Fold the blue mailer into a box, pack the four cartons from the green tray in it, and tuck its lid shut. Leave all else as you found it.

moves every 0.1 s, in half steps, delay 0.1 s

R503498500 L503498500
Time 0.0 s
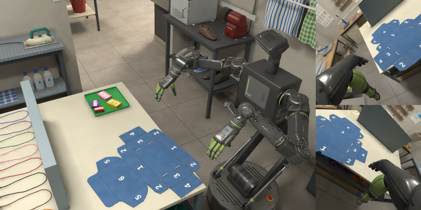C537 R515755608499600499412499452096t515488623i521606624m504606625r487607622l472604602e561740685 L573745488500600500588500548096t515512623i521394624m504394625r487393622l472396602e654737473

R503492500 L503492500
R503478500e499482499 L503480500e499482501
R503462500e499464499 L503462500e500464500
R501448501e497456497 L503448500e497454500
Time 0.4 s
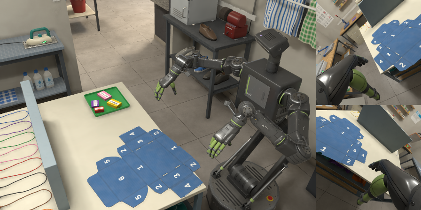C537 R515751608500600499412499452096t515488623i521606624m504606625r487607622l472604602e561736685 L573741488500600500588500548096t515512623i521394624m504394625r487393622l472396602e654733473

R503454500e497462497 L503454500e496460501
R503458500e499464496 L501460501e496464501
R503460500e499462499 L503460500e499462501
R503462500e500464500 L503462500e500464500
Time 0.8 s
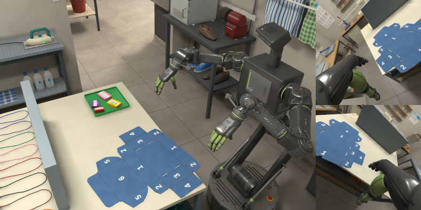C537 R515741608500600499412499452096t515488623i521606624m504606625r487607622l472604602e560727685 L573732488500600500588500548096t515512623i521394624m504394625r487393622l472396602e653724473

R503472500e501468501 L503474500e504470499
Re503482503 Le504484499
hold
R503500500 L503498500
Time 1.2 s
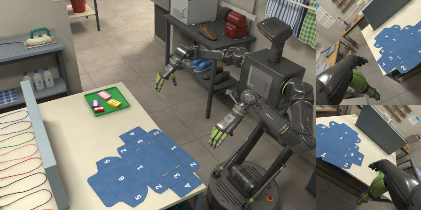C537 R515738608500600499412499452096t515488623i521606624m504606625r487607622l472604602e561722685 L573729488500600500588500548096t515512623i521394624m504394625r487393622l472396602e654720473

hold
hold
B501499500
B507497502
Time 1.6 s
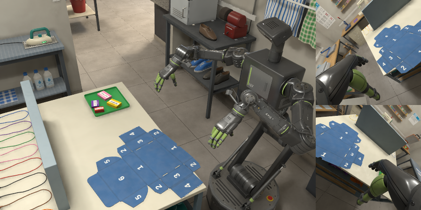C537 R515738608500600499412499452096t515488623i521606624m504606625r487607622l472604602e561723685 L573729488500600500588500548096t515512623i521394624m504394625r487393622l472396602e654720473

B516494504
B525491507
B533487509
B540484511
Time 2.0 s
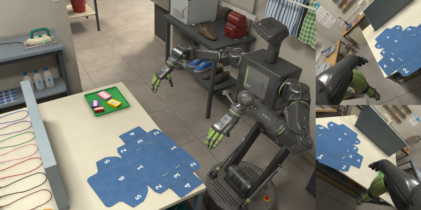C537 R503738602499600499414499450096t515488623i521606624m504606625r487607622l472604602e549723682 L563728484500600500587500550096t515512623i521394624m504394625r487393622l472396602e646720471

B546482512
B550481513
B553480514
B554479514
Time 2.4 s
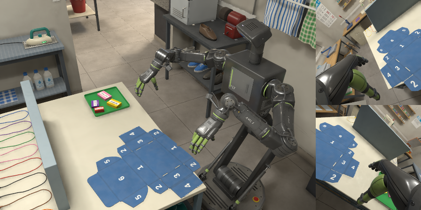C537 R478738593500600499416499446096t515488623i521606624m504606625r487607622l472604602e523723674 L543729476500600500584500554096t515512623i521394624m504394625r487393622l472396602e628720467

B554479514
B551481514
B547482513
B542484511
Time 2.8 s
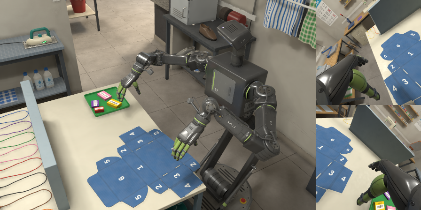C537 R458739583500600499418500443096t515488623i521606624m504606625r487607622l472604602e496723665 L527729469500600500582500557096t515512623i521394624m504394625r487393622l472396602e610720463

B536486509
B528489508
B519492505
B510496503
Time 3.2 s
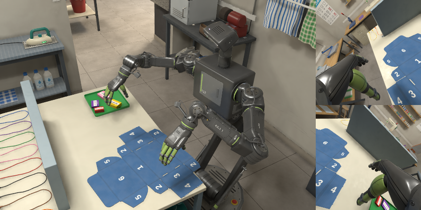C537 R444739576500600499419500441096t515488623i521606624m504606625r487607622l472604602e481722660 L516729464500600500581500559096t515512623i521394624m504394625r487393622l472396602e600720460

R507494502
hold
hold
hold
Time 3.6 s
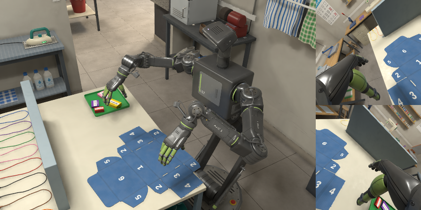C537 R445738577499600499419499441096t515488623i521606624m504606625r487607622l472604602e480722659 L517728464500600500581500559096t515512623i521394624m504394625r487393622l472396602e600720459

hold
hold
hold
hold
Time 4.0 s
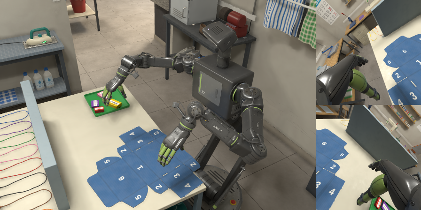C537 R444738576500600499419499441096t515488623i521606624m504606625r487607622l472604602e480723659 L516729464500600500581500559096t515512623i521394624m504394625r487393622l472396602e599720459

hold
hold
hold
R506500495497500497500
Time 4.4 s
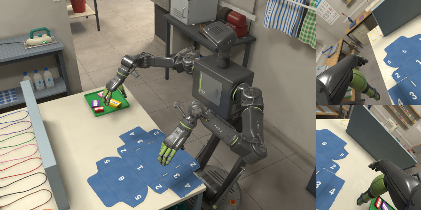C537 R444738576500600499419499441096t515488623i521606624m504606625r487607622l472604602e480723659 L517728464500600500581500559096t515512623i521394624m504394625r487393622l472396602e599720459

R513502488495498494500
R521506481491498490500
R530508476488498484500e499498499
R539508468486498478500e497494497
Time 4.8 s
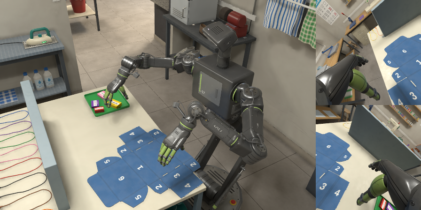C537 R449740572508599493420502440096t515488623i521606624m504606625r487607622l472604602e480723659 L516729464500600500581500559096t515512623i521394624m504394625r487393622l472396602e599720459

R546508464482498473500e499502496
R556508458478498469500e499506493
R563506454477500462500e499504496
R569500451476500455500e497504494
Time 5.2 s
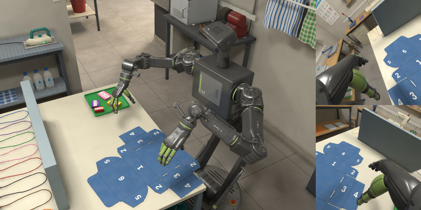C537 R463742561535591477423514438096t515488623i521606624m504606625r487607622l472604602e480723658 L516728464500600500581500559096t515512623i521394624m504394625r487393622l472396602e599720459

R576494450475502448500e497504494
R582486451474506440500e499504496
R583476452475510433500e499506493
R582470454477512427500e499508493
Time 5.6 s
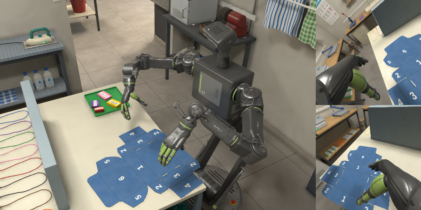C537 R482737549569560459432536437096t515488623i521606624m504606625r487607622l472604602e479724657 L517728464500600500581500559096t515512623i521394624m504394625r487393622l472396602e599720459

R573460456480514421500e498508491
R565452458484516413500e498508491
R552446462487520407500e499506493
R535444464493522402500e499508493
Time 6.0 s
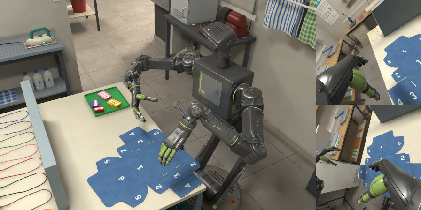C537 R494726540584509447454563438096t515488623i521606624m504606625r487607622l472604602e479726656 L517728464500600500581500559096t515512623i521394624m504394625r487393622l472396602e599720459

R517444466499524397500e499508493
R499452466503526393500e499508493
R482462468509526390500e499506496
R465474467512526387500e498508491
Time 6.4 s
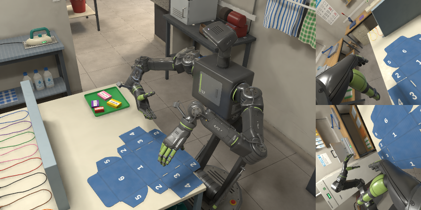C537 R493714532554451432504583444096t515488623i521606624m504606625r487607622l472604602e479727654 L517729464500600500581500559096t515512623i521394624m504394625r487393622l472396602e599720459

R451482463513528386500e497510484
R441496461516530386500e495510480
R437508460516530386500e493506474
R434516457518532388500
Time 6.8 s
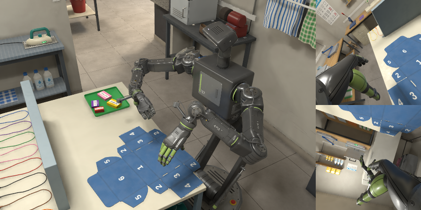C537 R477712523487440421558560445096t515488623i521606624m504606625r487607622l472604602e478728650 L517728464500600500581500559096t515512623i521394624m504394625r487393622l472396602e599720459

R437526460519532389500
R450542465523530391500
R468560470526528394500
R486570478527528398500e492504461
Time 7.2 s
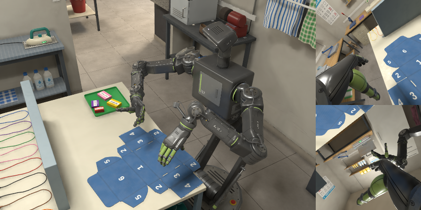C537 R464724515437488424575512436096t515488623i521606624m504606625r487607622l472604602e476728643 L517729464500600500581500559096t515512623i521394624m504394625r487393622l472396602e599720459

R504578486529526404500e494504463
R522582494533524408500e493498466
R537578502534522416500e495498464
R551574508537520421500
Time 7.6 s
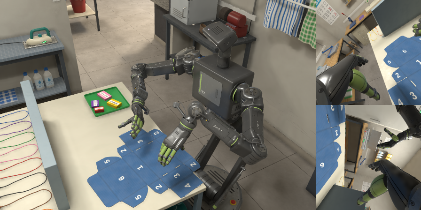C537 R467744513438552441559481421096t515488623i521606624m504606625r487607622l472604602e474729635 L517729464500600500581500559096t515512623i521394624m504394625r487393622l472396602e599720459

R556564514536518430500
R561554520536518438500
R565546525537516445500
R562536528535512452500
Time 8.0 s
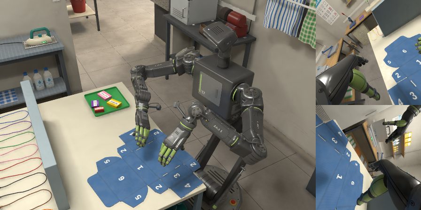C537 R481759518466588468538481409096t515488623i521606624m504606625r487607622l472604602e474729629 L517729464500600500581500559096t515512623i521394624m504394625r487393622l472396602e599720459

R557528527532510458500
R551520527530508465500
R545514524526508472500
R537510520521506479500
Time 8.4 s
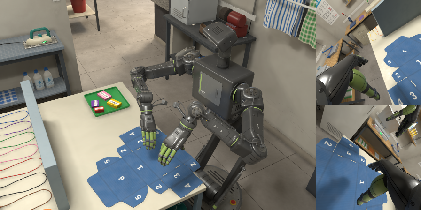C537 R494765525493599492527495404096t515488623i521606624m504606625r487607622l472604602e474729625 L517729464500600500581500559096t515512623i521394624m504394625r487393622l472396602e599720459

R530506519515504484500
R520502514512502489500
R511500509507502493500
hold
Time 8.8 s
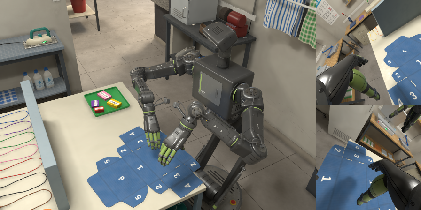C537 R498766527500600500525500403096t515488623i521606624m504606625r487607622l472604602e474728623 L517729464500600500581500559096t515512623i521394624m504394625r487393622l472396602e599720459

hold
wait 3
R501498504
hold
R503496503
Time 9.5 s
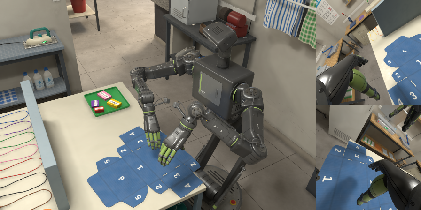C537 R498766527500600500525500403096t515488623i521606624m504606625r487607622l472604602e474728624 L517729464500600500581500559096t515512623i521394624m504394625r487393622l472396602e599720459

hold
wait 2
Li499500500m500507500r500502500
Li497500500m500533494r500520501l501508504
Li495500500m501556473r501552487l503537506
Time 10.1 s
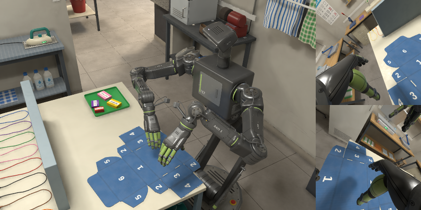C537 R498765527500600500525500403096t515488623i521606624m504606625r487607622l472604602e474728623 L517729464500600500581500559096t515512623i520394624m504405625r487398622l472397603e599720459

Li495500500m502551457r502563458l507561486
Lm502529460r502543447l506554461
Lr502515460l505528455
Lm500503491r501501486l501505473
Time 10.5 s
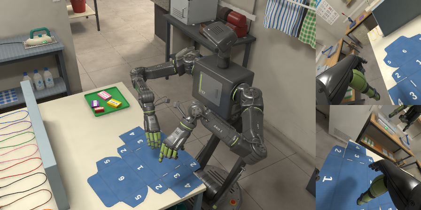C537 R498765527500600500525500403096t515488623i521606624m504606625r487607622l472604602e474728623 L517729464500600500581500559072t515512623i515395624m506456582r489460576l479460580e599720459

Lm500500494r500500498l500500491
Lr500500498
Ri499500500m500496500 Lr500500498l500500498
Ri498500500m500476497r500484501l500495502 Lr500500498
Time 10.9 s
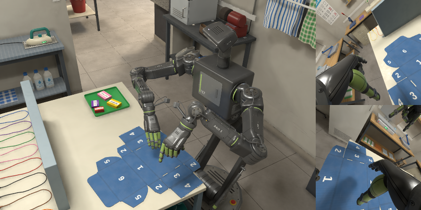C537 R498765527500600500525500403096t515488623i521606624m504606625r487607622l472604602e474728623 L517729464500600500581500559072t515512623i515395624m506456574r490460569l479462564e599720459

Ri496500500m501449480r500456492l502471507 Lr500500498l501500498
Ri495500500m502445456r502438465l506442491 Ll501500498
Rm502465456r503452448l507441463
Rm501487473r503478457l505466455 Ll500500499
